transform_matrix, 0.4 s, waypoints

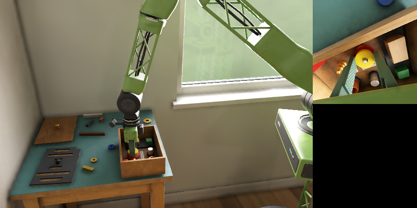R 767 125 26, 0 0 -100, 20 -98 -1, 40. Base. Camera 494 939 681, 19 -87 -45, -98 -21 0
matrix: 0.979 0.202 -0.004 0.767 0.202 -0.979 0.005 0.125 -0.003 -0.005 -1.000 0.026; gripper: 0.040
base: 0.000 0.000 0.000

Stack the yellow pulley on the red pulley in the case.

matrix: 0.979 0.202 -0.003 0.767 0.202 -0.979 0.005 0.125 -0.002 -0.005 -1.000 0.020; gripper: 0.031
